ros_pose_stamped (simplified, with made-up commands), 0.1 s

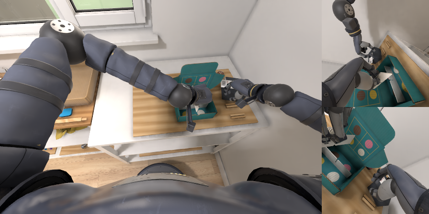R 477 -342 140, 18 -8 -98, 94 30 15, 19, tips 15 30 124, 24 63 125, 6 64 125, -10 40 66, -22 39 60. L 430 -169 165, 45 -2 -89, -16 98 -10, 0, tips 15 -40 124, 24 -51 126, 6 -54 125, -10 -42 56, -22 -42 51. Base. Camera 118 -2 638, 51 0 -86, -1 -100 0
right_pose: {position: {x: 0.4773, y: -0.3421, z: 0.1400}, orientation: {x: 0.590, y: 0.801, z: 0.022, w: 0.096}}
right_gripper: {position: 0.0187}
right_thumb: {thumb_x: 0.0146, thumb_y: 0.0301, thumb_z: 0.1245}
right_index: {index_x: 0.0237, index_y: 0.0634, index_z: 0.1250}
right_middle: {middle_x: 0.0063, middle_y: 0.0641, middle_z: 0.1253}
right_ring: {ring_x: -0.0101, ring_y: 0.0403, ring_z: 0.0658}
right_little: {little_x: -0.0216, little_y: 0.0387, little_z: 0.0598}
left_pose: {position: {x: 0.4297, y: -0.1686, z: 0.1653}, orientation: {x: -0.091, y: 0.968, z: -0.031, w: 0.230}}
left_gripper: {position: 0.0000}
left_thumb: {thumb_x: 0.0152, thumb_y: -0.0395, thumb_z: 0.1245}
left_index: {index_x: 0.0239, index_y: -0.0513, index_z: 0.1255}
left_middle: {middle_x: 0.0064, middle_y: -0.0539, middle_z: 0.1255}
left_ring: {ring_x: -0.0100, ring_y: -0.0425, ring_z: 0.0561}
left_little: {little_x: -0.0219, little_y: -0.0417, little_z: 0.0508}
base: {forward: 0.0000, left: 0.0000, turn_left: 0.000}

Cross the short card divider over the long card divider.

right_pose: {position: {x: 0.4777, y: -0.3766, z: 0.1339}, orientation: {x: 0.571, y: 0.812, z: 0.024, w: 0.117}}
right_thumb: {thumb_x: 0.0146, thumb_y: 0.0300, thumb_z: 0.1237}
right_index: {index_x: 0.0237, index_y: 0.0635, index_z: 0.1249}
right_middle: {middle_x: 0.0063, middle_y: 0.0642, middle_z: 0.1254}
right_ring: {ring_x: -0.0102, ring_y: 0.0404, ring_z: 0.0658}
right_little: {little_x: -0.0209, little_y: 0.0396, little_z: 0.0593}
left_pose: {position: {x: 0.4468, y: -0.1861, z: 0.1372}, orientation: {x: -0.096, y: 0.967, z: -0.035, w: 0.234}}
left_thumb: {thumb_x: 0.0187, thumb_y: -0.0565, thumb_z: 0.1182}
left_index: {index_x: 0.0212, index_y: -0.0415, index_z: 0.1215}
left_middle: {middle_x: 0.0057, middle_y: -0.0470, middle_z: 0.1222}
left_ring: {ring_x: -0.0101, ring_y: -0.0427, ring_z: 0.0560}
left_little: {little_x: -0.0212, little_y: -0.0409, little_z: 0.0512}
